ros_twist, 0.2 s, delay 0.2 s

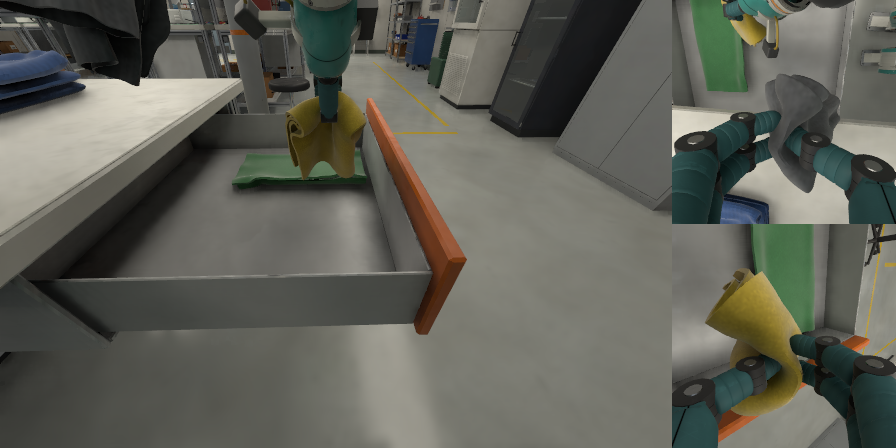R 550 11 829, 65 1 -76, 76 4 65, 4, tips 0 -9 142, 12 12 145, -12 12 146. L 424 142 1075, 17 -1 -98, -98 1 -17, 0, tips 0 8 142, 12 -10 145, -12 -10 145. Base. Head 0 40. Camera 180 0 916, 77 0 -64, 0 -100 0

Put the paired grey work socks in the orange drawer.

right_twist: {linear: {x: 0.003, y: 0.001, z: -0.077}, angular: {x: -0.01, y: -0.10, z: 0.00}}
right_gripper: {position: 0.000}
right_thumb: {thumb_x: 0.000, thumb_y: 0.000, thumb_z: 0.000}
right_index: {index_x: 0.000, index_y: 0.000, index_z: 0.000}
right_middle: {middle_x: 0.000, middle_y: 0.000, middle_z: 0.000}
left_twist: {linear: {x: 0.000, y: 0.000, z: 0.000}, angular: {x: 0.00, y: 0.00, z: 0.00}}
left_gripper: {position: 0.000}
left_thumb: {thumb_x: 0.000, thumb_y: 0.000, thumb_z: 0.000}
left_index: {index_x: 0.000, index_y: 0.000, index_z: 0.000}
left_middle: {middle_x: 0.000, middle_y: 0.000, middle_z: 0.000}
cmd_vel: {linear: {x: 0.000, y: 0.000}, angular: {z: 0.00}}
head: {pan: 0.00, tilt: 0.00}
